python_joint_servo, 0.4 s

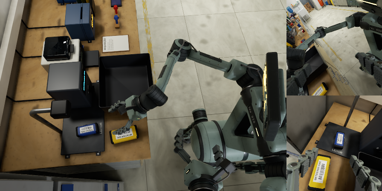R joints 100 25 -71 87 -117 86 50, 714 -46 155, 69 10 -72, 15 -99 1, 85. L joints 104 44 -51 86 -36 95 -52, 435 89 331, -22 -81 -54, -87 41 -27, 116. Torso joints 273. Camera 621 199 960, -4 -40 -92, -100 9 1
right.servo_j([1.746, 0.432, -1.246, 1.513, -2.046, 1.506, 0.878])
right.gripper.move(0.085)
left.servo_j([1.808, 0.765, -0.889, 1.496, -0.633, 1.657, -0.900])
left.gripper.move(0.116)
torso.move(0.273)

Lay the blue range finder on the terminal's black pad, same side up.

right.servo_j([1.751, 0.436, -1.240, 1.529, -2.041, 1.517, 0.890])
left.servo_j([1.808, 0.765, -0.889, 1.497, -0.633, 1.657, -0.899])
